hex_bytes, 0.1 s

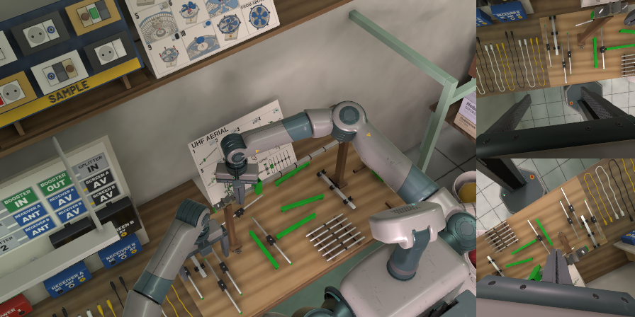R -79 1341 938, 0 100 -1, -99 1 11, 2. L -181 1298 683, 0 100 0, 85 0 53, 128. Base. Camera 1666, -5 77 64, 100 6 0

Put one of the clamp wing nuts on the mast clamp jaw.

7B78427EF7FF808847FEF800800800800800800000800800800
